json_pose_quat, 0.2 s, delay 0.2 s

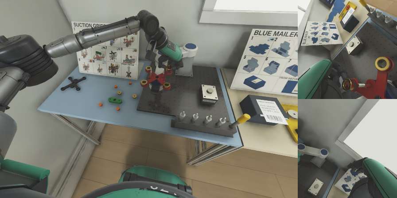R 478 -213 498, 0 -1 -100, 100 0 0, 96, tips 15 -12 123, 21 106 124, 4 106 125, -13 107 122, -28 104 102. L 566 14 160, 28 11 -95, -12 99 8, 14, tips 17 -26 107, 18 -65 108, 6 -44 65, -10 -41 58, -21 -40 53. Base. Head 11 45. Camera 139 16 482, 59 14 -80, 19 -98 -3
{"right": {"position": [0.478, -0.213, 0.498], "rotation": [0.003, 0.707, 0.707, -0.001], "gripper": 0.096, "thumb": [0.015, -0.012, 0.123], "index": [0.021, 0.106, 0.124], "middle": [0.004, 0.106, 0.125], "ring": [-0.013, 0.107, 0.122], "little": [-0.028, 0.104, 0.102]}, "left": {"position": [0.566, 0.014, 0.160], "rotation": [0.146, -0.056, 0.986, 0.050], "gripper": 0.014, "thumb": [0.017, -0.026, 0.107], "index": [0.018, -0.065, 0.108], "middle": [0.006, -0.044, 0.065], "ring": [-0.010, -0.041, 0.058], "little": [-0.021, -0.040, 0.053]}, "base": [0.000, 0.000, 0.000], "head": [0.194, 0.784]}

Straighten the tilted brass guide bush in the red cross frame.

{"left": {"position": [0.568, 0.015, 0.161], "rotation": [0.059, -0.052, 0.996, 0.047], "gripper": 0.010, "thumb": [0.017, -0.028, 0.105], "index": [0.018, -0.061, 0.106], "middle": [0.006, -0.045, 0.065], "little": [-0.021, -0.040, 0.054]}}
